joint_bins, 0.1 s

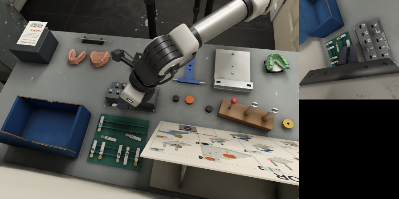R joints -36 94 94 97 72 53 59, 781 -233 82, 10 -56 -82, -89 32 -32, 8. Torso joints 647. Base. Camera 1018 -112 609, -42 -7 -90, 2 100 -9

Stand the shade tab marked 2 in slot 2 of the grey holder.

125 133 128 136 136 125 129 1 128 128 128 128
